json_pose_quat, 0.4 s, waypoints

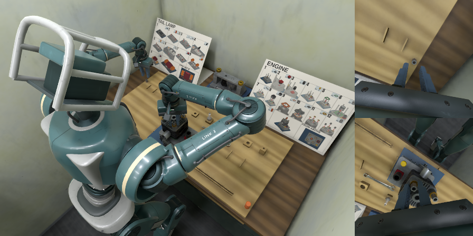R 315 -52 205, 0 1 -100, -71 70 1, 20. L 557 411 72, 0 0 -100, -26 97 0, 28. Base. Camera -92 -494 947, 45 46 -77, 66 -75 -7
{"right": {"position": [0.315, -0.052, 0.205], "rotation": [0.002, -0.386, 0.922, 0.005], "gripper": 0.020}, "left": {"position": [0.557, 0.411, 0.072], "rotation": [0.001, 0.130, -0.992, 0.000], "gripper": 0.028}, "base": [0.000, 0.000, 0.000]}

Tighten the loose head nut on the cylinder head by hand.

{"right": {"rotation": [0.003, -0.251, 0.968, 0.005], "gripper": 0.000}}
